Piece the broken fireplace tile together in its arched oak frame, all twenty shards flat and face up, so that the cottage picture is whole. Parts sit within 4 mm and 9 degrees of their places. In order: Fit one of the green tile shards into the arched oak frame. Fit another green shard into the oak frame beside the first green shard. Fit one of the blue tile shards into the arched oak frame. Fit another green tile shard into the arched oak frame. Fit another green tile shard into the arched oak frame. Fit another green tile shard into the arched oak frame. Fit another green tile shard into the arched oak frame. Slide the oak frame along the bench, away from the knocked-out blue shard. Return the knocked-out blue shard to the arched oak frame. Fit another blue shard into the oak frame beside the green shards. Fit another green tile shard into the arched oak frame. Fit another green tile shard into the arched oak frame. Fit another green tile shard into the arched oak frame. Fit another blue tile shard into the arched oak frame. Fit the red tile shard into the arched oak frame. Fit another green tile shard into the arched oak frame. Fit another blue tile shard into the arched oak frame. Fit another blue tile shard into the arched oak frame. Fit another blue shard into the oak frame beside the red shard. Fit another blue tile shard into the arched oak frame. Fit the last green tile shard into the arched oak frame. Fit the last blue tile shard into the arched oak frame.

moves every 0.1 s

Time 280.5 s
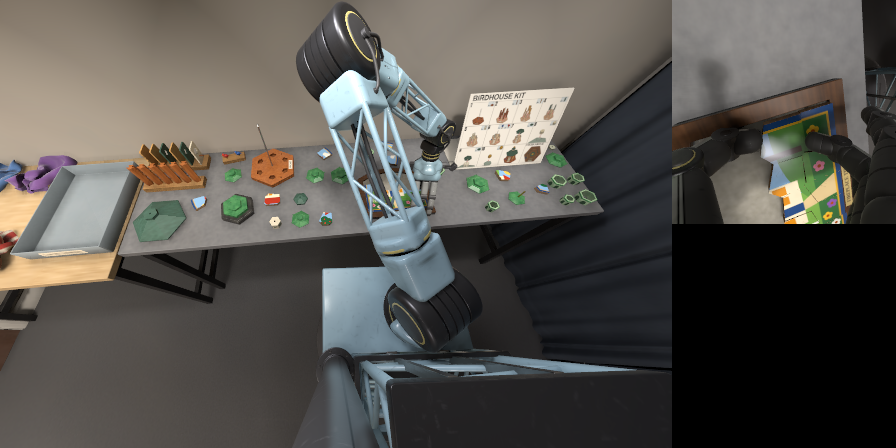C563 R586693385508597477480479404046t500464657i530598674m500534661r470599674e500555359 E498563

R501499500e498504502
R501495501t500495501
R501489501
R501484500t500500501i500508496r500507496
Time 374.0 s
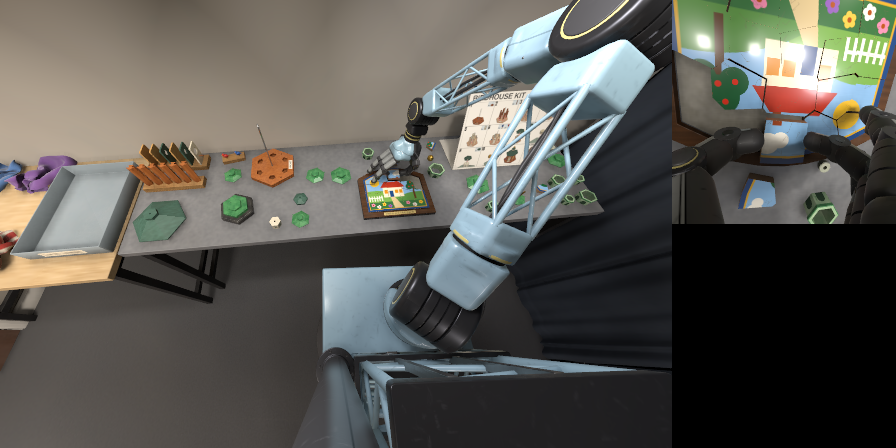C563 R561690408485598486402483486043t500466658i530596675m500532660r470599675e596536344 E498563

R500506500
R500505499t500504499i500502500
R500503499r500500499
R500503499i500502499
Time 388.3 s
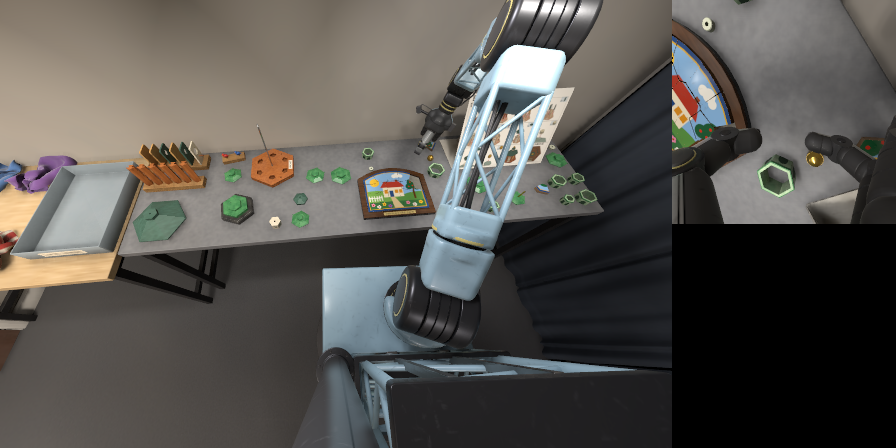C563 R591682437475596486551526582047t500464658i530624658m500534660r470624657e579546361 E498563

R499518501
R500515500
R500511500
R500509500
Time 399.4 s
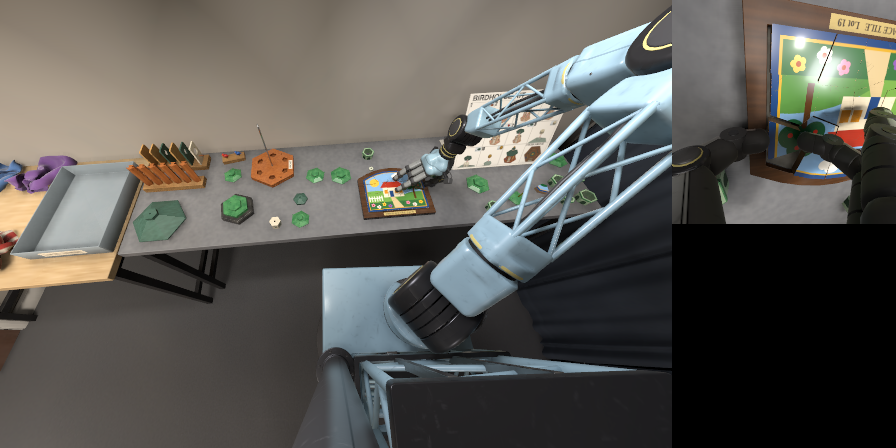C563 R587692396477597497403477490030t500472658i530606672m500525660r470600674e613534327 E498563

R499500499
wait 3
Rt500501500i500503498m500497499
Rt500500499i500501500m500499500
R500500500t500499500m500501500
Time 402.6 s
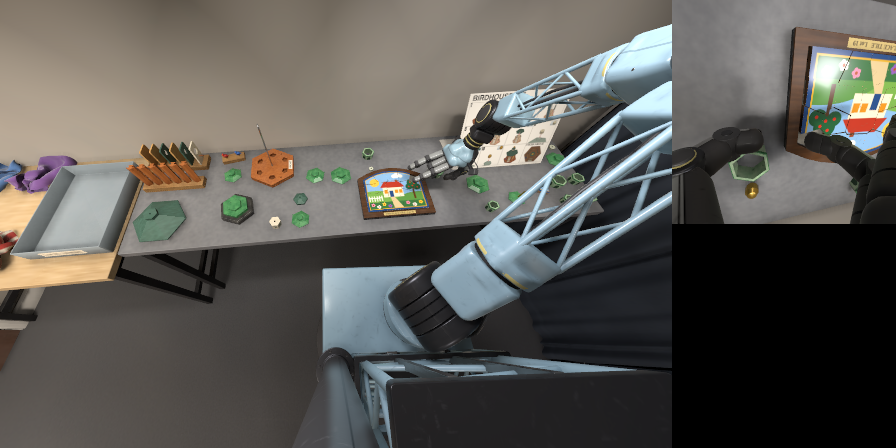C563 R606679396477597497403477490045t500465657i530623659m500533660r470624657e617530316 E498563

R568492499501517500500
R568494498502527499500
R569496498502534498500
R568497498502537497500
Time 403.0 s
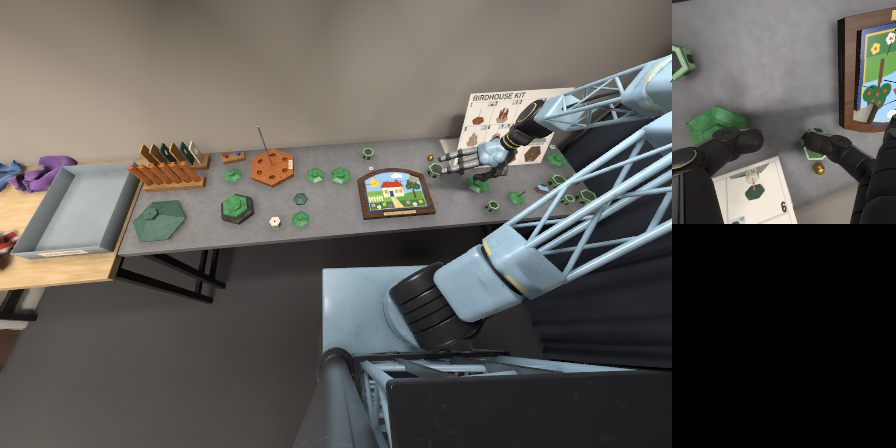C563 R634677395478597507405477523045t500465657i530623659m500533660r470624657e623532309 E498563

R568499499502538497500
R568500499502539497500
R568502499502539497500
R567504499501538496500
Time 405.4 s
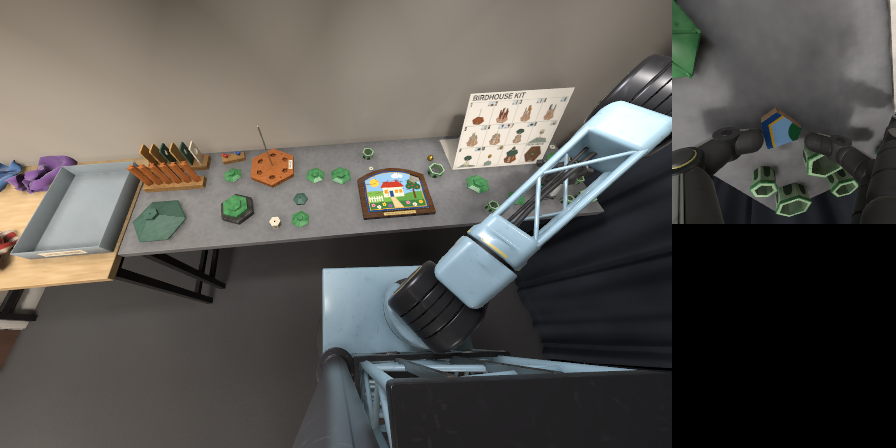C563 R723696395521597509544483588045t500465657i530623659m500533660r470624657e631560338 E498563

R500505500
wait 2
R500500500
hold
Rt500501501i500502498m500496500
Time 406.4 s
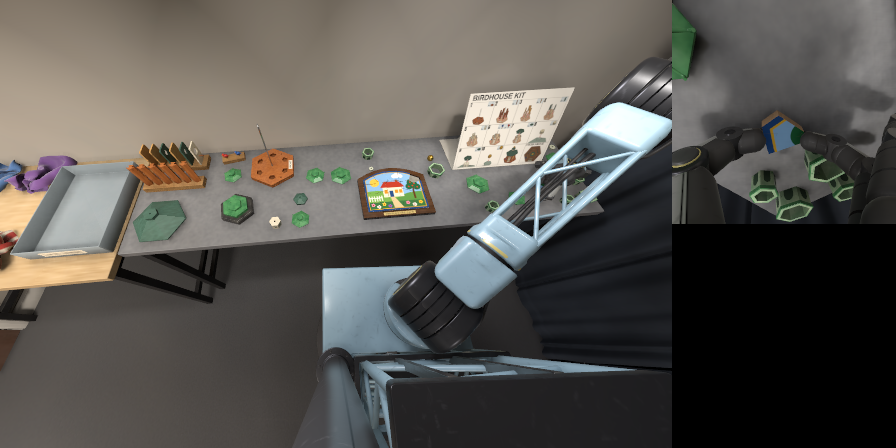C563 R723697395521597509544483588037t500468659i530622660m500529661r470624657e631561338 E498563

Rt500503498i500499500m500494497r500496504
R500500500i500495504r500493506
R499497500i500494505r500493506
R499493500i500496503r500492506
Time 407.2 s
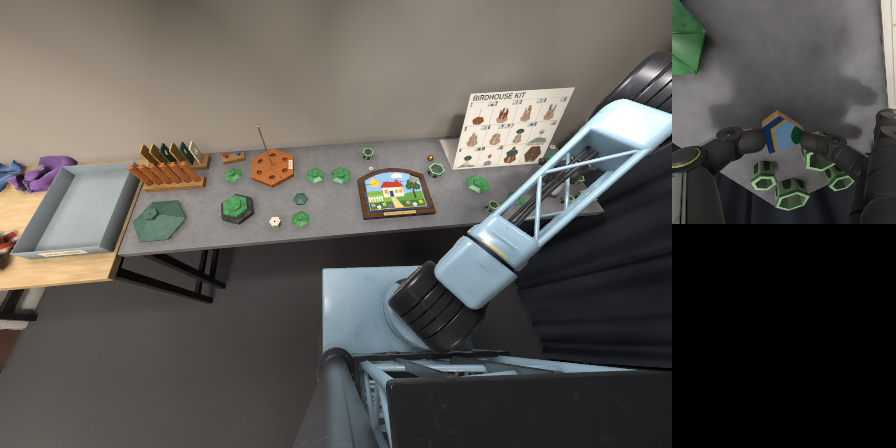C563 R723692395521597509544483588037t500468658i530611668m500528660r470610669e630558337 E498563

R500493500i500498501r500495503
R500498500i500496502r500494503
Ri500495503
Ri500495503r500496502
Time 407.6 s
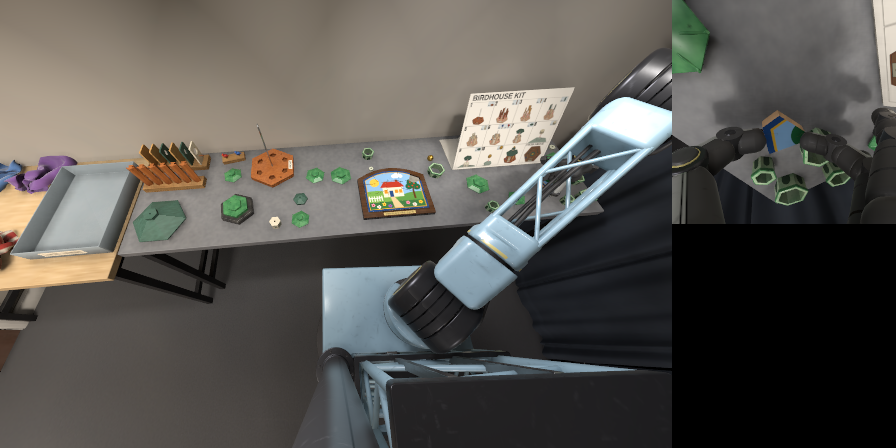C563 R723690395521597509544483588037t500468658i530607670m500528660r470601673e629557337 E498563

R500498500i500495503r500498501
R500495500
R500492500
R500489500
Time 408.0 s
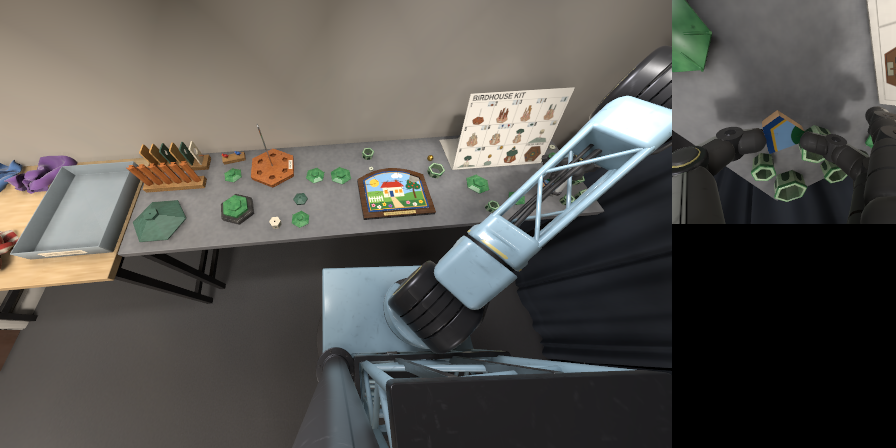C563 R723688395521597509544483588037t500468658i530603673m500528660r470600674e629557336 E498563

R498488500500498500500
R494486500500494500500
R482486501500486500500
R465486502501475500500
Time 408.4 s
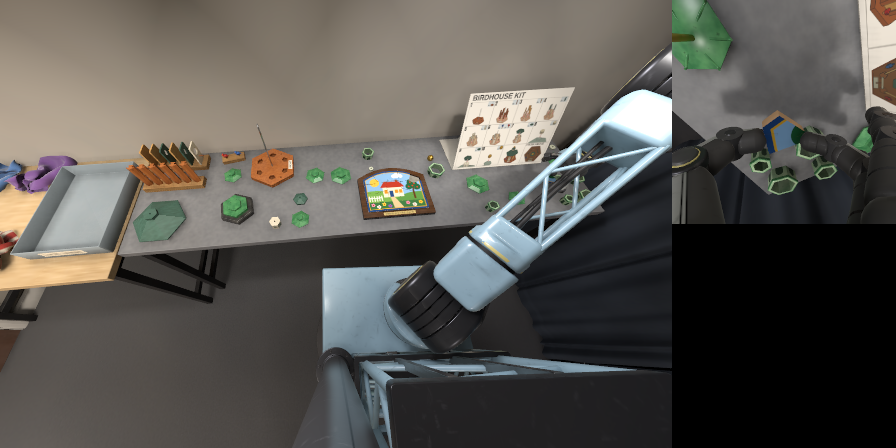C563 R718683396520597512531483593037t500468658i530603673m500528660r470600674e627552333 E498563

R448488503501465501500
R438488504501460501500
R432490505501459501500
R429491505500459501500
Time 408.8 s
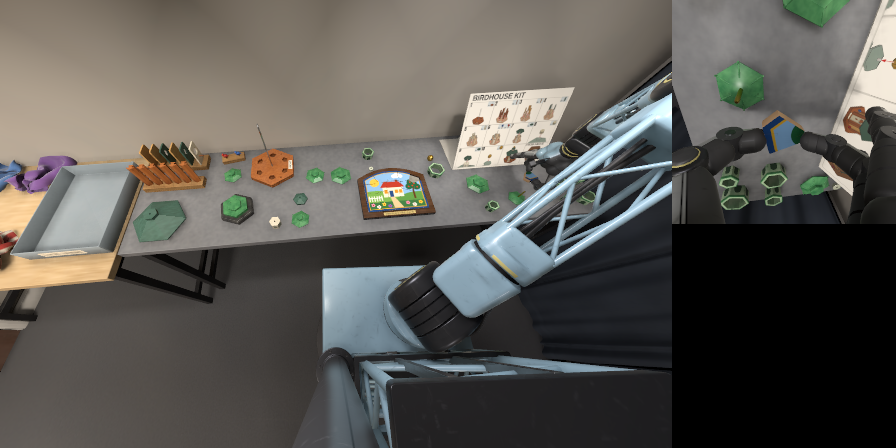C563 R693679397511597521477482596037t500468658i530603673m500528660r470600674e624539320 E498563

R429492505500458501500
R430494506501458501500
R430496506501459502500
R430498506500459502500
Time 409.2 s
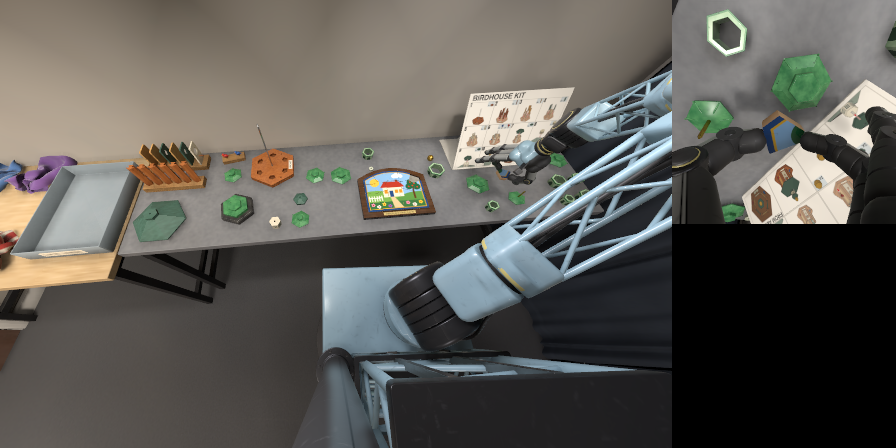C563 R664676400498597524428482567037t500468658i530603673m500528660r470600674e623531310 E498563

R430500506500458502500
R430502506500458502500
R430503506500458502500
R429505507500458502500
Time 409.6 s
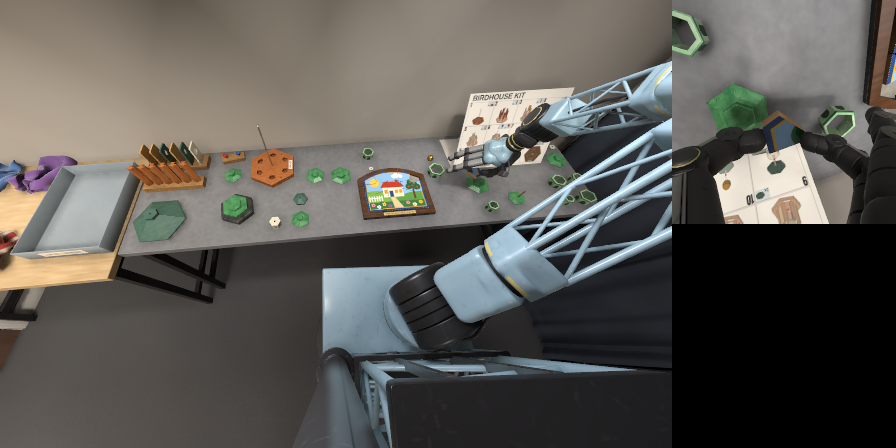C563 R635677402485597518403482515037t500468658i530603673m500528660r470600674e624531307 E498563

R429507507500459502500
R429509507500459502500
R429510507500459502500
R429512507499459502500
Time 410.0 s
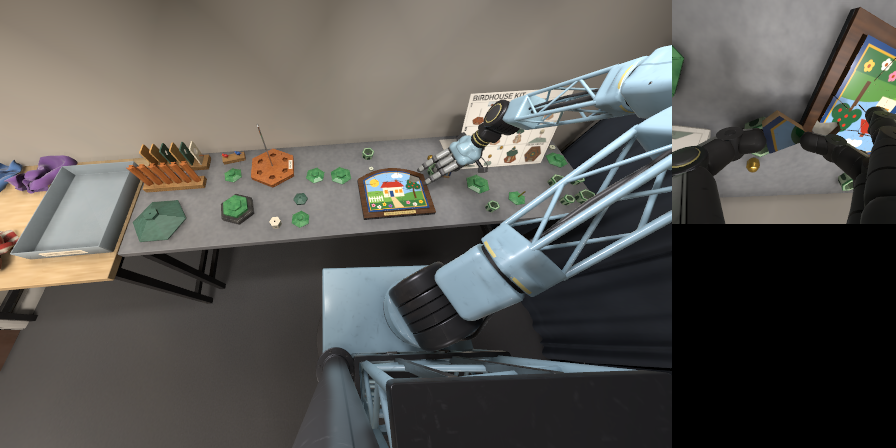C563 R606681404476597506411481458037t500468658i530603673m500528660r470600674e625535313 E498563

R433512507499460502500
R440514506499461501500
R456514504500468501500
R473514503500480501500
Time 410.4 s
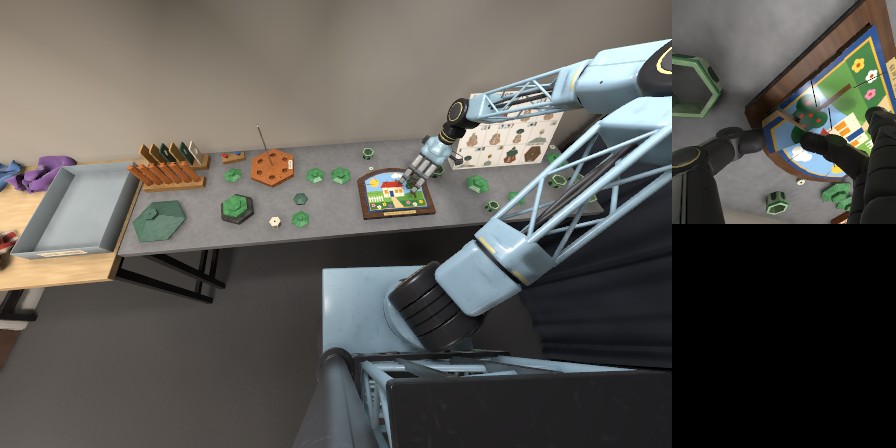C563 R585687406476597492443479421037t500468658i530603673m500528660r470600674e624543326 E498563

R488510501500491501500
R496505500
R499501500500499500500
hold
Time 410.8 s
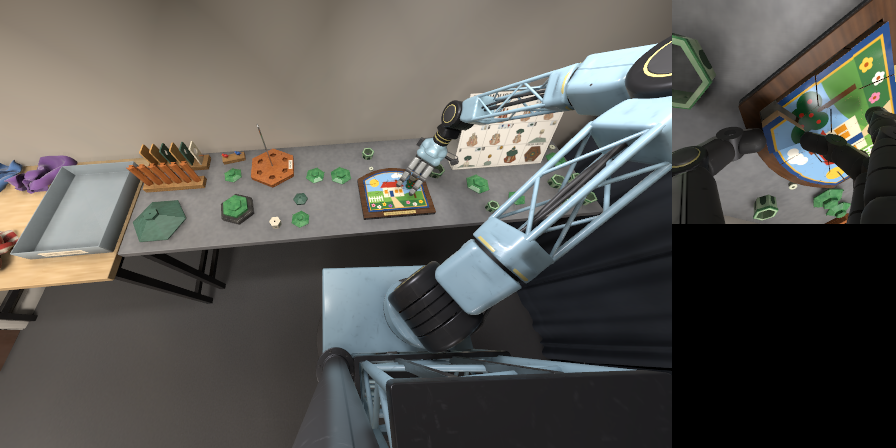C563 R582689406476597491447479418037t500468658i530603673m500528660r470600674e625545329 E498563

hold
R501502500
R502504500
R502506501
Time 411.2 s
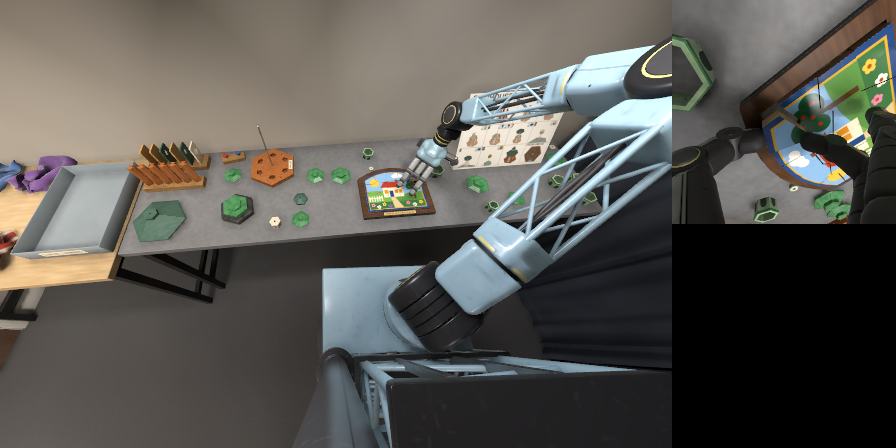C563 R583690406475597491447479418037t500468658i530603673m500528660r470600674e625546330 E498563

R501506500
R499505499
R498504499
hold
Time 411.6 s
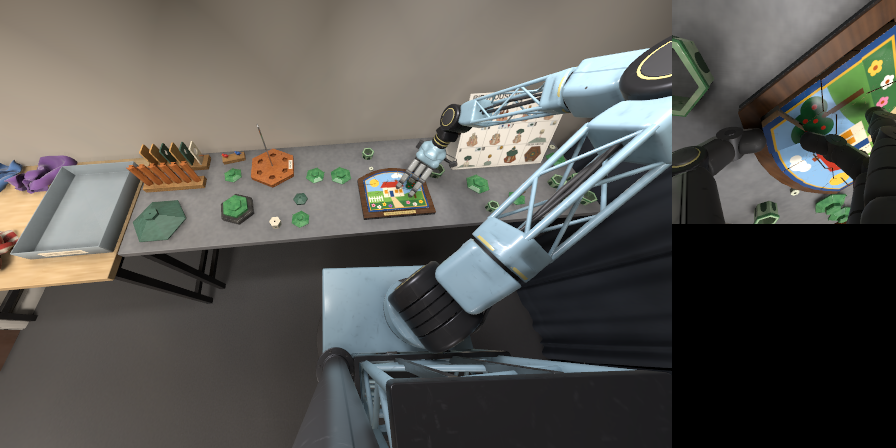C563 R583692406475597491447479418037t500468658i530603673m500528660r470600674e625547331 E498563

hold
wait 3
Rt500501500i500499500m500497499
Rt500501500i500501500m500499500
Rt500499500i500501500m500501500
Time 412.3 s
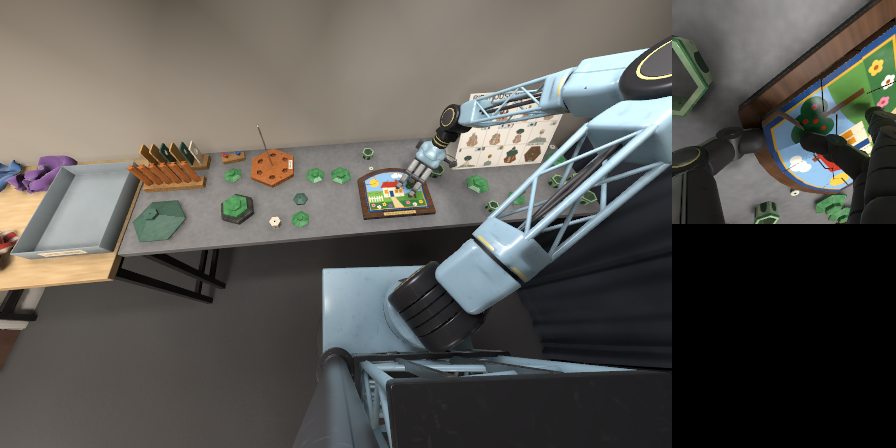C563 R583692406475597491447479418037t500468658i530603673m500528661r470600674e625547331 E498563

hold
Rt500498500i500499500m500502500
Rt500497500i500507495m500503500r500509495
Rt500498500i500512492r500515491
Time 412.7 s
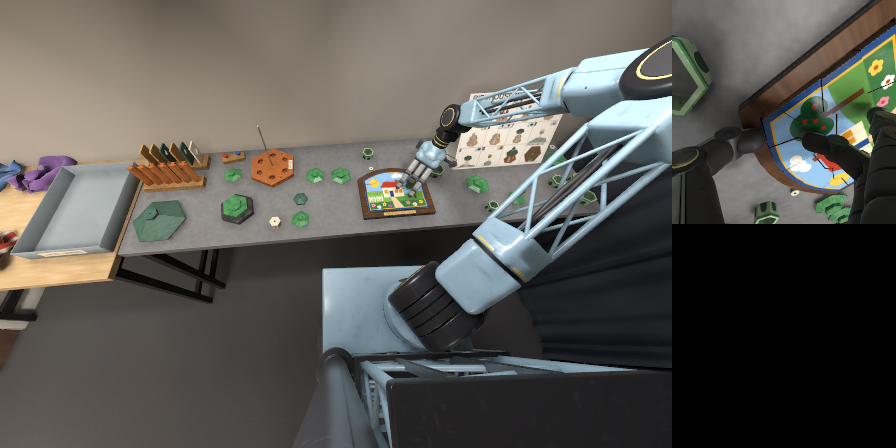C563 R583692406475597491447479418041t500466658i530606671m500531661r470605671e625547331 E498563

Ri500515489r500516490
Ri500514490r500514489
Ri500510492r500510492
Ri500506495r500507494
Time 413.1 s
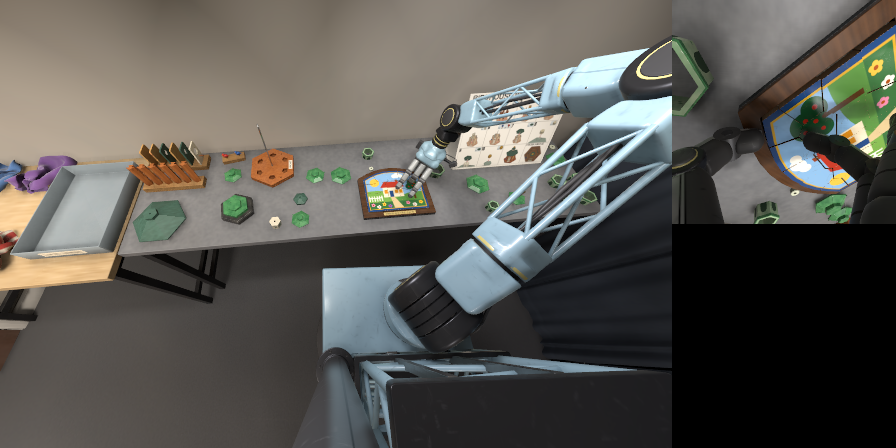C563 R583692406475597491447479418043t500466658i530622659m500532661r470622659e625547331 E498563

hold
Ri500502498
Rr500501499
hold
R500499499
R500496499
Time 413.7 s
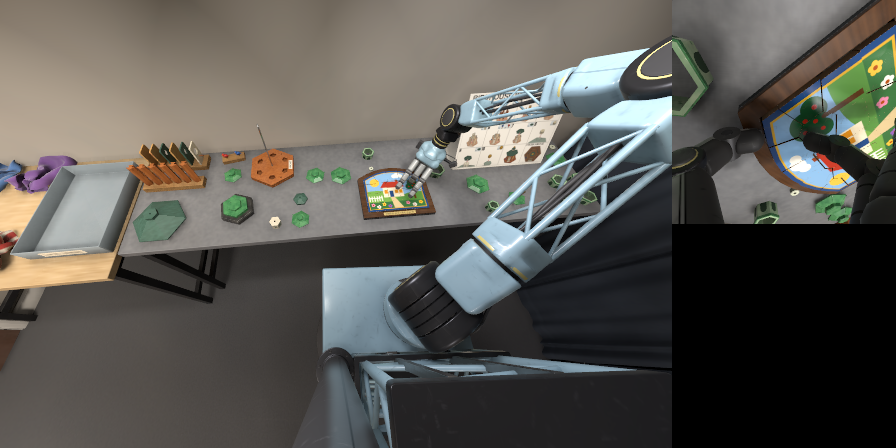C563 R583692406475597491447479418043t500466658i530625657m500532661r470624657e625547331 E498563

R500492500
R500489500
R500489500
R500489500
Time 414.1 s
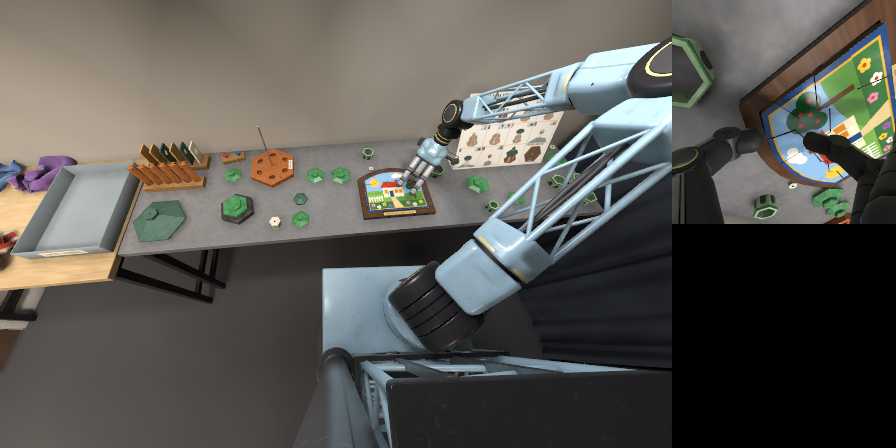C563 R583688406476597491447479418043t500466658i530625657m500532661r470624657e625545329 E498563

R499490500501500499500t500498500m500503500
R497490498501500497500t500494505m500506505
R493482492502500494500t500491510m500509510e484478490
R488468487504499489500t500490513m500510513e480468479
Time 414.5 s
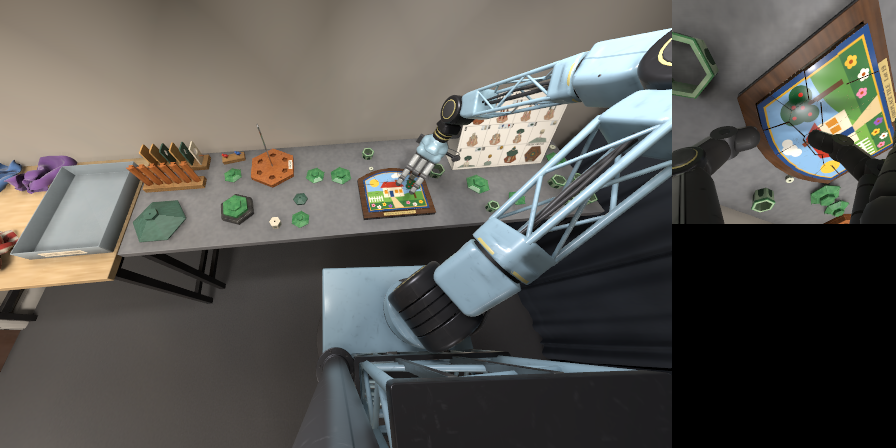C563 R581682404481598493446484418058t500459665i530625657m500540668r470624657e621540326 E498563

R482454480505499486500t500490513m500510512e480463468
R479445477505499486500e484465461
R479442477504499489500e485468458
R480441477502499494500e480468458
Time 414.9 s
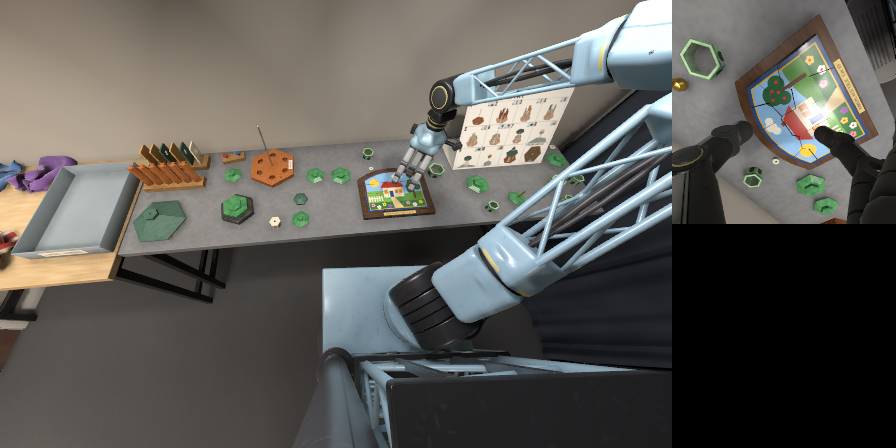C563 R573659395499600501446500416075t500450676i530625657m500548678r470624657e613525311 E498563

R480444477e476470459
R481449479t500500499e477474462
R486460484e482482471
R492475491e490490483
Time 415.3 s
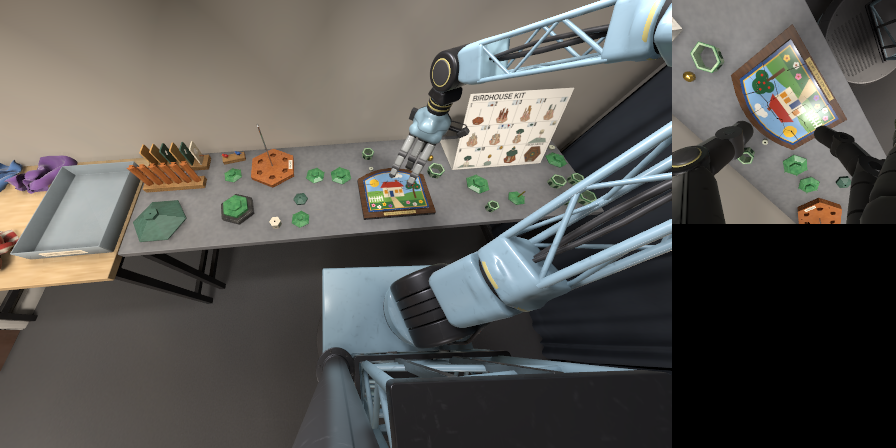C563 R567640388500600501446501416075t500450676i530625657m500548678r470624657e603513295 E498563

R496489496e497497493
Re501501499
R500499500499500500500
hold
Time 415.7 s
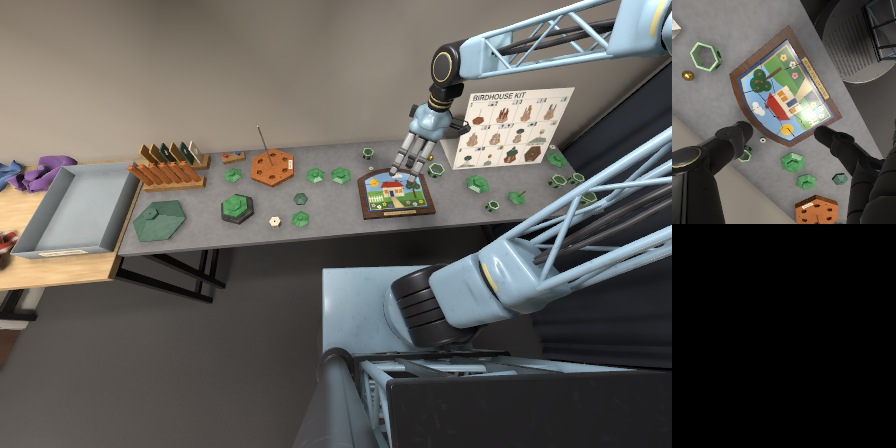C563 R566639387500600500446500416075t500450675i530625657m500548678r470624657e602512293 E498563

hold
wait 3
R501499500
hold
R500500500
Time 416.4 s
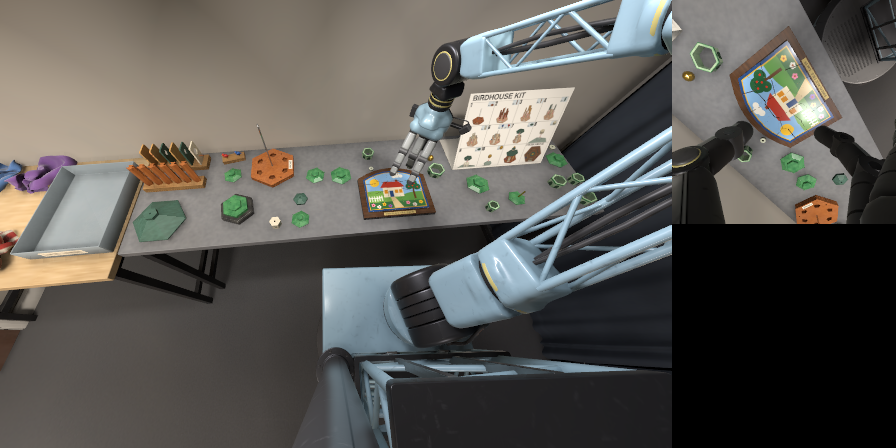C563 R566638387500600500446500416075t500450675i530625657m500548678r470624657e602512293 E498563

hold
hold
hold
hold
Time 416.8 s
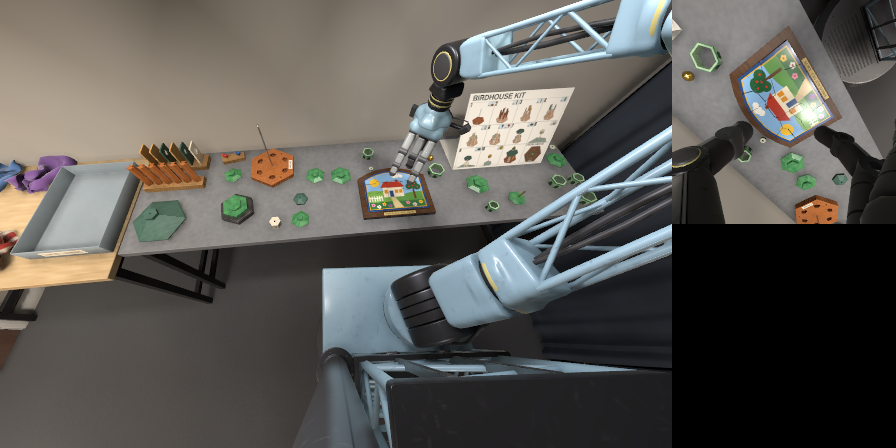C563 R566639387500600500446500416075t500450675i530625657m500548678r470624657e602512293 E498563

hold
hold
hold
hold
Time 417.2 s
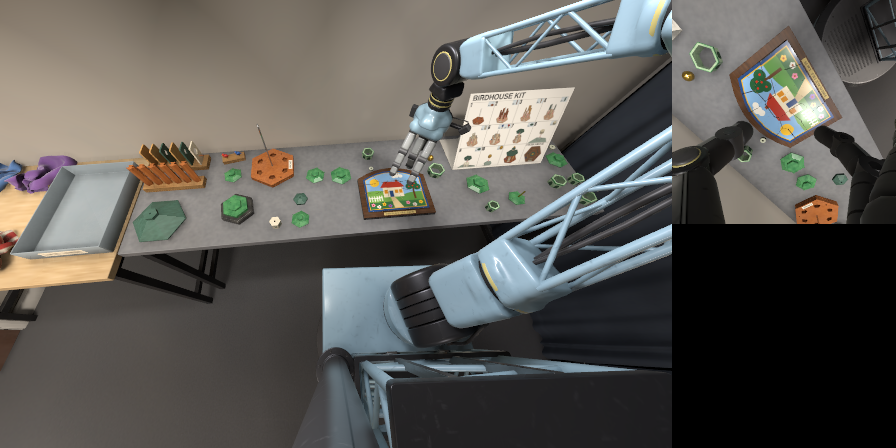C563 R566639387500600500446500416075t500450675i530625657m500548678r470624657e602512293 E498563

done
